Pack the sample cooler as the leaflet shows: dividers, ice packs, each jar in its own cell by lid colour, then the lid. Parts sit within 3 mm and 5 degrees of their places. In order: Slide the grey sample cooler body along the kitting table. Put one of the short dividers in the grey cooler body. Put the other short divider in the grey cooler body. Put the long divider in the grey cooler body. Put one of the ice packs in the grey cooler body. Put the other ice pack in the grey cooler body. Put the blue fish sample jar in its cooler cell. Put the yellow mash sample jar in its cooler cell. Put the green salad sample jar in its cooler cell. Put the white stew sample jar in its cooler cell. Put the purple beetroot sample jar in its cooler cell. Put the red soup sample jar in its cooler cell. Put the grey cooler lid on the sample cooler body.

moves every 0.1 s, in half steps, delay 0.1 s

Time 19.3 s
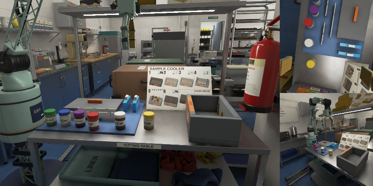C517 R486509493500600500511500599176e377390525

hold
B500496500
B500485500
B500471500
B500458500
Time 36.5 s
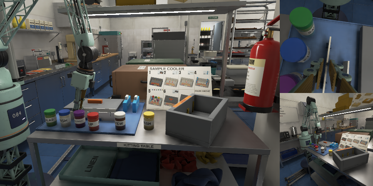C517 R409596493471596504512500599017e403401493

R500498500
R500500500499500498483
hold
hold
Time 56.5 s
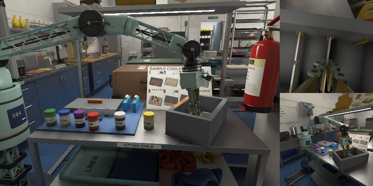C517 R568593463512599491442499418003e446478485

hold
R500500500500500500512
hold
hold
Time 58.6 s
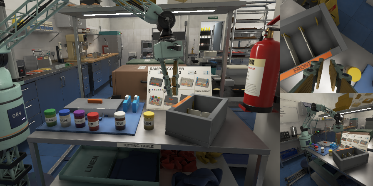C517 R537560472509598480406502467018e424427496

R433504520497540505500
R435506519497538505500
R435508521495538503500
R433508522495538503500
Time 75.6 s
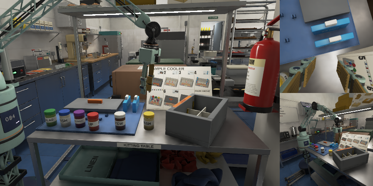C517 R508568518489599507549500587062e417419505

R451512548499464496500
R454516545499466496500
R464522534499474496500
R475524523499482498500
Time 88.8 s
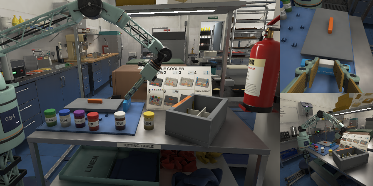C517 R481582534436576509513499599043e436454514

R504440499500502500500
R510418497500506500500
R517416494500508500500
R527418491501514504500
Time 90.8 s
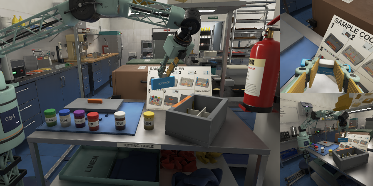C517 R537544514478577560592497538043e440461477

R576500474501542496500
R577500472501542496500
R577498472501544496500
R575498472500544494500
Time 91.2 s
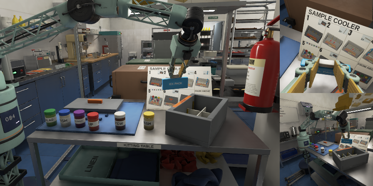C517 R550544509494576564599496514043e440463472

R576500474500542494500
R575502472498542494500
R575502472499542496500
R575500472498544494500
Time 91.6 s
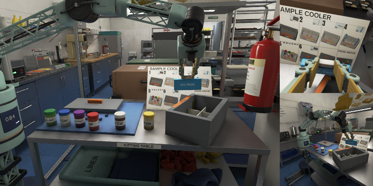C517 R568544503516576563598495482043e439462469

R577504472498544494500
R575508470498542494500
R571514471497540497500
R555522480497532497500
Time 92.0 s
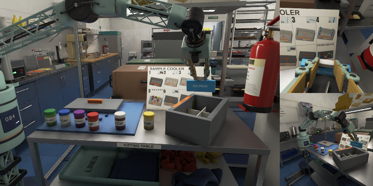C517 R583546497534576555589493455043e439463469

R540524487498524494500
R521518492
R507506496499506498500
R500498500
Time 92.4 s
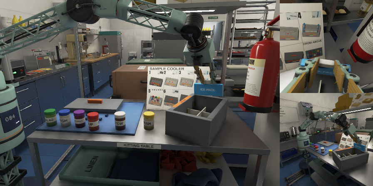C517 R590550494543576549582491443043e439463470

hold
hold
hold
R498504499499500498500
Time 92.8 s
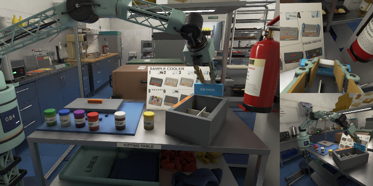C517 R590550495543576549581491442043e439463471

R498508499
R498510499
R498510501
R498508501
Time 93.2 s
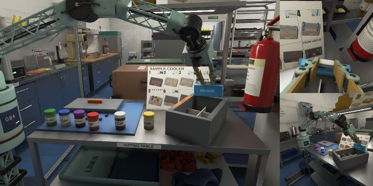C517 R590552494543576549581491442043e439462471

R499506502502500501500
R498504501503500503500
R502508499503500505500
R506510498505500505500
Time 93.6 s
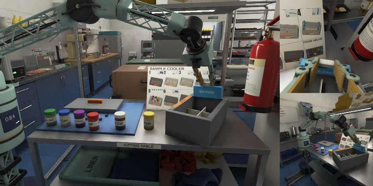C517 R589553495542576549581493442043e440463471

R506514498505500505500
R508518498507500502500
R508522498505500503500
R506518498
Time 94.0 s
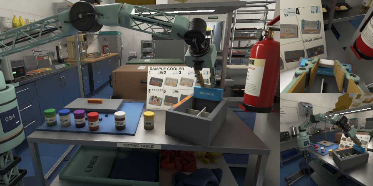C517 R590556494539577551582497442043e442473469

hold
hold
R499498498
R500500500501500502500
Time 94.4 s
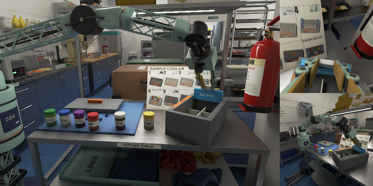C517 R591558494539576552581499442043e443476469

hold
R500506500
R500522500
R502540499
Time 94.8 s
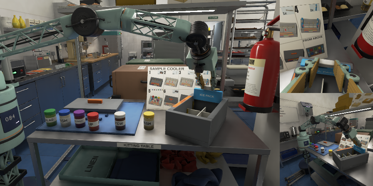C517 R591559494538576552582499442043e444478469

R500554500
R500558500
R500558500
R500550500
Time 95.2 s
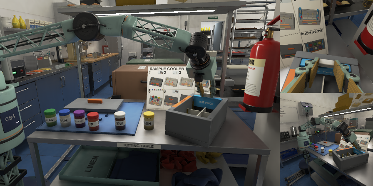C517 R591569494538576553582499442043e445483468

R500540500
R499526498
R499514498
R500506500
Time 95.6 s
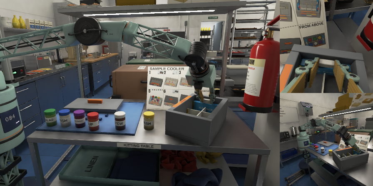C517 R591579494538576553582499442043e445488468

hold
hold
R500502500500500500511
hold
hold
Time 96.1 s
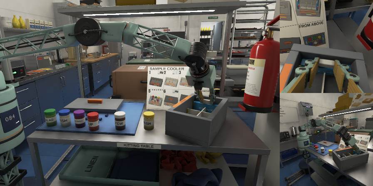C517 R591579494538576552582499442043e446488468

hold
hold
R500500500
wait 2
R496468499
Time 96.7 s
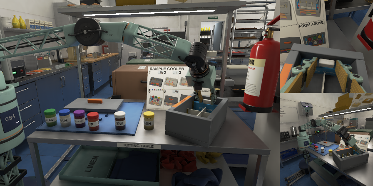C517 R591579494538576552582499442054e446488468

R489442499
R468436496496502501500
R447462495493502506500
R431474495492502508500
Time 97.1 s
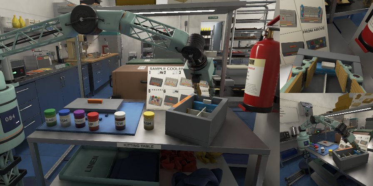C517 R587570494539577551581499441054e443476468

R417478491488502509500
R402486490487502512500
R394490490485504514500
R390496490485504514515
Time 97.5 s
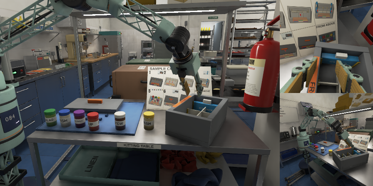C517 R569566492537581545579498439054e434449470

R388498490486502516500
R388502490486502516500
R388504492486502518500
R386502493486502518500
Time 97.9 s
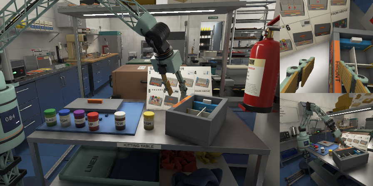C517 R545566489534587536576497436069e422427473

R388502490484502519500
R386504491486502518500
R386502493486502518500
R388502490486502518500
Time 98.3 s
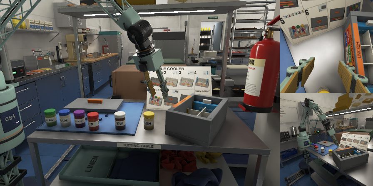C517 R521567487527592527574498433069e411412476

R388502492486502518500
R388504490486502518500
R388504490486504518500
R388504490488504518500
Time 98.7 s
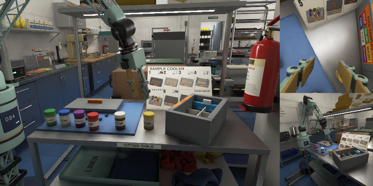C517 R496567485520596518573498431069e401401479

R390502490488504518500
R387504488488504518500
R388502490486504518500
R388504490486504518500
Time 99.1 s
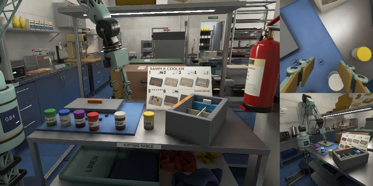C517 R472568482513599510570498429069e391392481

R390504490488504518500
R389504488488504518500
R387502488488504518500
R388502490488506518500
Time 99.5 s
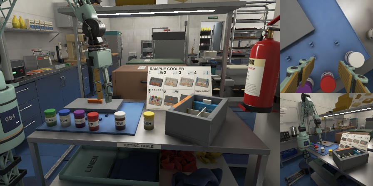C517 R448568480504600502568499427069e383385484

R389504488488506518500
R391506487488504518500
R394506489488504518500
R396510490488504518500
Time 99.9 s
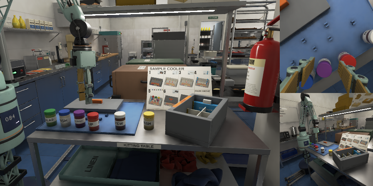C517 R424569477496600495565499424069e375380486

R400514489490504517500
R408520489489504515500
R432526491493504512500
R458528497494504510500
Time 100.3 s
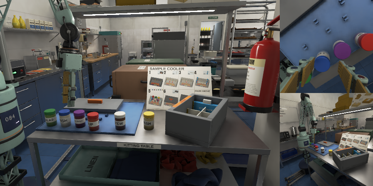C517 R403572475487599489563499423069e373378488

R481520497
hold
hold
hold
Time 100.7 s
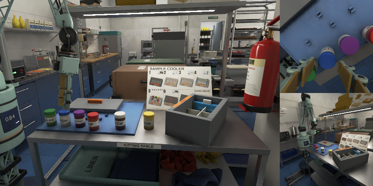C517 R399575475484598487562500422069e376380488

hold
R500504500
R501518498500498500500
R501532498
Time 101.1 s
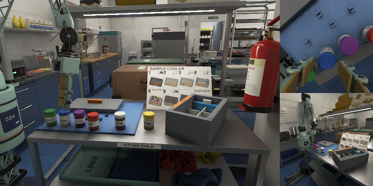C517 R400576475484598487562500422069e377381488

R501536498
R500528500
R500516500
hold
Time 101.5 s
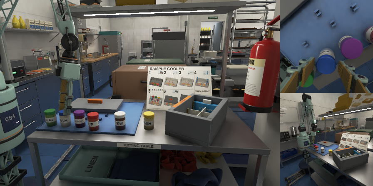C517 R400583475484598487563500422069e384385488

hold
R498498501500500500475
hold
R500500500
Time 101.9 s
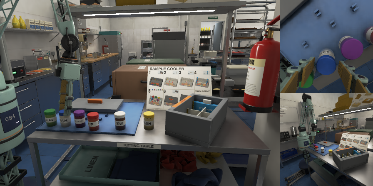C517 R400583475484598487563500422066e384386487

hold
hold
hold
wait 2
R502472499
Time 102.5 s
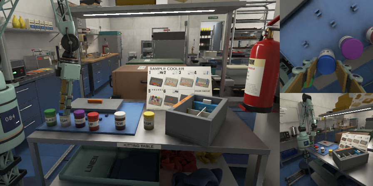C517 R400583475484598487563500422053e384386487

R504442501
R507420502500498500500
R515418500500496500500
R521418501501492502500
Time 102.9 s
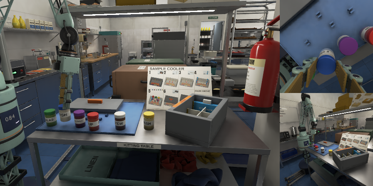C517 R401573475485598487563500423053e374379488

R528418503500490500500
R543422505498488501500
R555426506498484501500
R570436507501478502500
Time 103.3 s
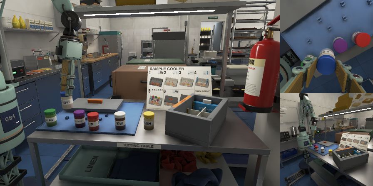C517 R405557475485598486568500426053e359370490

R581446508501474502500
R596462510500472500500
R604474512499468498500
R610488510499466496500
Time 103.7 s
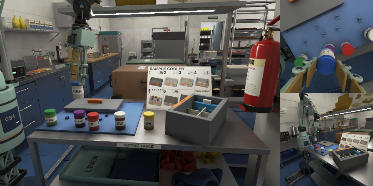C517 R423543477487598484580501440053e359370492

R612496510499464496500
R615502511499464496500
R615504511499464496500
R615504511500464494500
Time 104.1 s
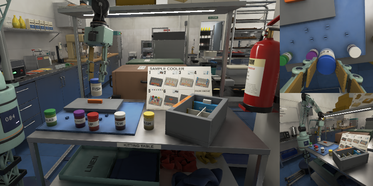C517 R446542479490598481593502463053e370376495

R615502511500464494500
R615502511500464494500
R615504511499464496500
R615504511498464494500
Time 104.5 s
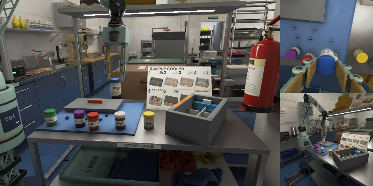C517 R470542482495598480599502488053e383385496

R615504511500464494500
R615502511500464494500
R617504511500462494500
R615504511498462494500
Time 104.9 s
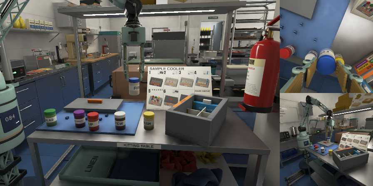C517 R494543484501598480599502514053e395395498

R615504511498464494500
R615504511500464494500
R615504511500464494500
R615502511500464494500
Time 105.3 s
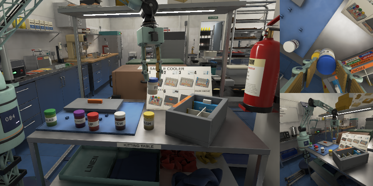C517 R518543487505598481592502539053e408407499

R617504513500464494500
R617506511500464494500
R614506509500464492500
R612508510500466492500
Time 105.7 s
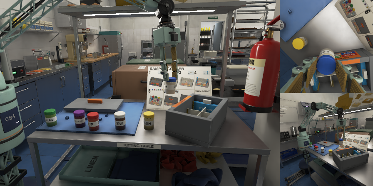C517 R542544489510598484579502562053e421424499

R608512511500466494500
R596516510498470494500
R583516507498474492500
R570518507500480492500
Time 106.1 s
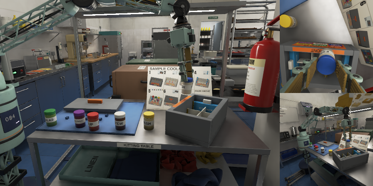C517 R564545492513598488562502579053e435448499

R559526503500484494500
R544530503499488496500
R523520502
R508504500499498498500
